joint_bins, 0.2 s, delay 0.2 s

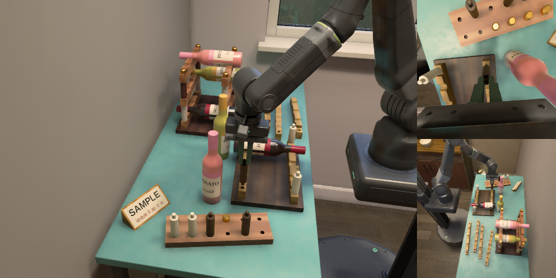R joints -29 38 93 0 48 117, 498 169 153, 0 0 -100, 100 4 0, 9. Torso joints 486. Base. Camera 452 985 757, 15 -82 -55, -98 -19 1

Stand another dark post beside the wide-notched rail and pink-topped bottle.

128 132 129 128 123 128 0 128 128 128 128
